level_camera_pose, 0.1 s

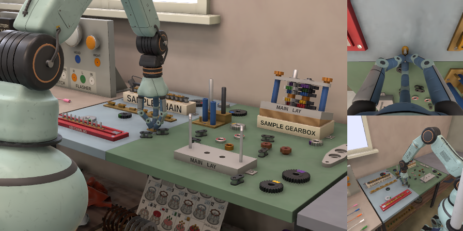R -65 455 1487, 0 100 1, 94 0 33, 3, tips 0 -9 147, 8 4 148, -9 5 148. Base. Camera 480, 0 28 96, 100 1 0
R484614622500600501594500533003t500500500i500500500m500500500 B500500500

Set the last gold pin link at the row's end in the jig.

R484614622500600501594500533000t500509494i487493491m512493491
